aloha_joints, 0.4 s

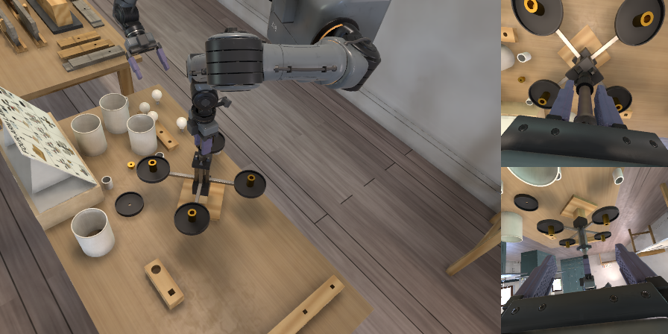R joints 78 61 -96 89 -63 45 13, 435 -253 348, -25 74 -62, -95 -31 0, 94. L joints 109 16 -130 123 -52 -1 -156, 349 95 311, 0 0 -100, -25 97 0, 35. Torso joints 561. Base. Camera 557 813 1145, -30 -56 -77, -93 34 12
[1.904, 0.283, -2.263, 2.143, -0.908, -0.025, -2.720, 0.37, 1.354, 1.060, -1.673, 1.552, -1.099, 0.786, 0.231, 1.00, 0.561, 0.000, 0.000, 0.000]

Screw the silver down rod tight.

[1.836, 0.335, -2.178, 2.139, -1.005, -0.053, -1.855, 0.37, 1.354, 1.060, -1.673, 1.553, -1.100, 0.786, 0.232, 1.00, 0.561, 0.000, 0.000, 0.000]
